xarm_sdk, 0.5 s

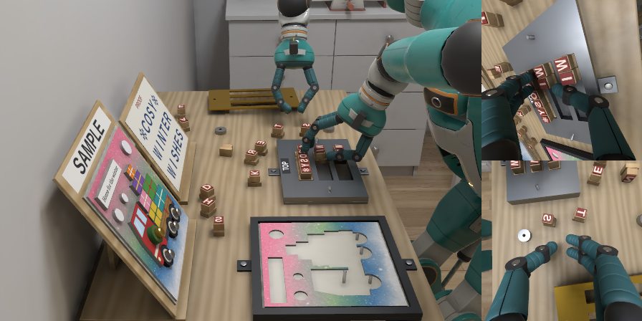R 416 -155 895, 11 50 -86, 97 -24 -2, 13, tips 0 -15 146, 12 14 147, -12 15 147. L 399 57 874, 36 -24 -90, -73 53 -43, 30, tips 0 -5 136, 12 -51 146, -12 -54 147. Base. Camera 759 965 1408, -17 -86 -49, -98 20 -1
right.set_servo_cartesian([415.6, -154.6, 895.4, -178.4, -31.0, 75.1])
right.set_gripper_position(87)
right.move_thumb(0.0, -15.4, 145.7)
right.move_index(11.5, 14.4, 146.5)
right.move_middle(-11.5, 14.7, 146.5)
left.set_servo_cartesian([399.4, 57.2, 873.6, -154.3, 1.3, -125.7])
left.set_gripper_position(202)
left.move_thumb(0.0, -5.4, 136.3)
left.move_index(11.5, -51.1, 146.5)
left.move_middle(-11.5, -53.7, 147.1)
base.move(0.0, 0.0, 0.0)

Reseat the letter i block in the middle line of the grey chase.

right.set_servo_cartesian([416.4, -154.8, 895.4, -178.4, -31.0, 75.0])
right.move_thumb(0.0, -15.6, 145.8)
right.move_index(11.5, 14.3, 146.8)
right.move_middle(-11.5, 15.0, 146.7)
left.set_servo_cartesian([399.3, 58.3, 867.8, -155.7, 1.4, -125.5])
left.set_gripper_position(54)
left.move_thumb(0.0, -13.2, 131.2)
left.move_index(11.5, -23.7, 144.5)
left.move_middle(-11.5, -49.3, 147.2)
